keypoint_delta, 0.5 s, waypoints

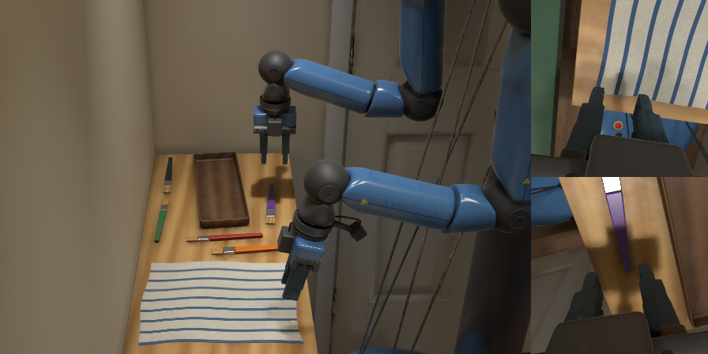R 28 868 1526, 0 100 0, -100 0 3, 38. L 53 867 1058, -24 97 -1, -3 0 100, 30. Base. Camera 978, 0 52 86, 100 -1 0

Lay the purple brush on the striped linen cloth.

R500522500 L500522500 B500500500
